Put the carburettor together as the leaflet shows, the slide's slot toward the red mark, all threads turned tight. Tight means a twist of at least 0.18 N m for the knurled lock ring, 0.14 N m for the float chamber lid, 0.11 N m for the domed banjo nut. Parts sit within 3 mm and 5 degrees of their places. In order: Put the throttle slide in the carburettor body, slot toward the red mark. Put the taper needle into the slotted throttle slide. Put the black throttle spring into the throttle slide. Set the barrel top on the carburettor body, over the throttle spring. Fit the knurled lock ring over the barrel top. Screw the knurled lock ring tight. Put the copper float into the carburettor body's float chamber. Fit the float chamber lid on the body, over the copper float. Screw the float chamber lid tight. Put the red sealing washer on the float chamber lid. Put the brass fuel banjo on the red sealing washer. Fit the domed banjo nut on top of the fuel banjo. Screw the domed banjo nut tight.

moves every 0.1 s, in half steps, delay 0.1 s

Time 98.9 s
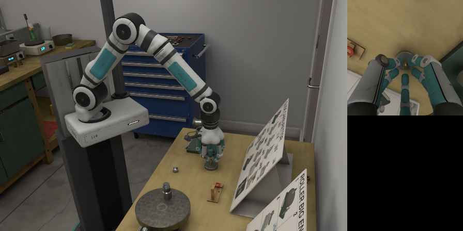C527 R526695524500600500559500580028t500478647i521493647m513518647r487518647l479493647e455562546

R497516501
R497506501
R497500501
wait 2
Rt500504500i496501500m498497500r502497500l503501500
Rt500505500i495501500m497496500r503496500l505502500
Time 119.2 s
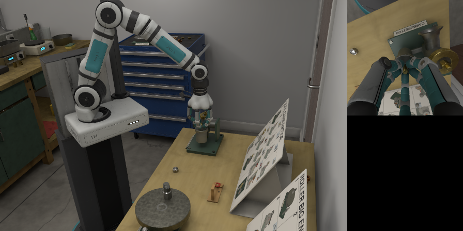C527 R519673559500600500600500504017t500484647i515495646m510514646r491513647l485495647e437550562

R497498501500392500500
R497498501500392500500
R498498499500394500500
R498498499500394500500
R498498499500394500500
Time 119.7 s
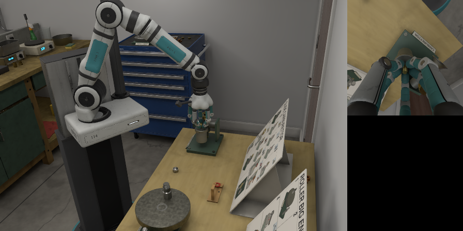C527 R519673559500600500552500586017t500484647i515495646m510514646r491513647l485495647e437550562

R497498501500394500500
R497500501501402498500
R497498501501440498500
hold
hold
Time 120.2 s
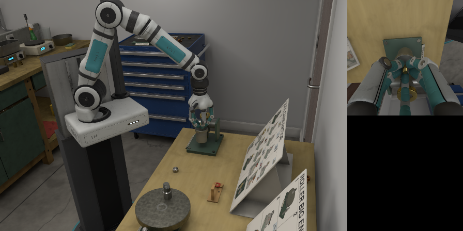C527 R519673559500600500479500598017t500484647i515495646m510514646r491513647l485495647e437550562

Rt500501500
Rt500504500i497501500m498497500r502497500l503501500
Rt500505500i496502500r503496500l504502500
Rt500505500i496502500m497496500r503495500l505502500
Rt500505500i495502500m497496500r503495500l505502500
Rt500500499i495501500m497496500r503495500l505502500
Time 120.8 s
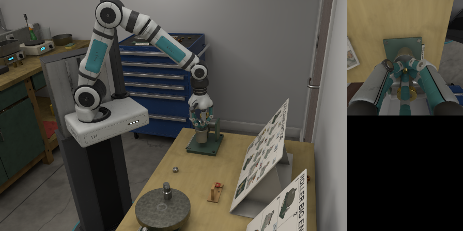C527 R519673559500600500479500598009t500488647i512496647m508511647r493510647l488496647e437549562

Rt500500499i494502500m497495500r501499499l506502500
Rt500503498i497501498m499498498r502497497l503501498
Rt500508497i493502495m496495496r505493495l508502495
Rt500511496i488504492m494491493r508489493l512504492
Rt500511495i486504491m492489492r509488492l514505491
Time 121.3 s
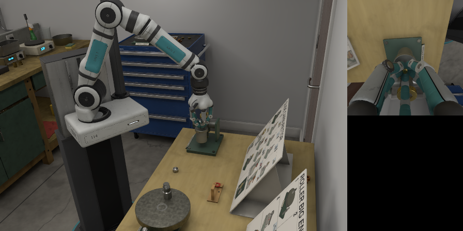C527 R519673559500600500479500598006t500489647i511497647m507509647r494509647l490497648e437549562

R496500500500526500500
R496500500500570500500l513504491
R497500501500598500500r508488492
R497500501500606500500
R496500500500606500500i487506492m491491492r506487492l513501492
